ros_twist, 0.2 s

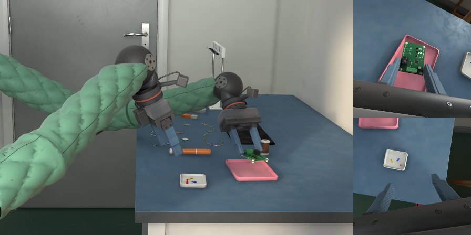R 788 -57 123, 37 20 -91, 45 -89 -1, 80. L 991 161 56, 30 -63 -72, -90 -43 0, 49. Camera 871 -1259 470, -6 97 -23, 100 6 3

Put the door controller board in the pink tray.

right_twist: {linear: {x: -0.032, y: -0.058, z: 0.050}, angular: {x: 0.00, y: 0.00, z: 0.00}}
right_gripper: {position: 0.080}
left_twist: {linear: {x: -0.001, y: -0.005, z: 0.002}, angular: {x: 0.00, y: 0.00, z: 0.00}}
left_gripper: {position: 0.039}
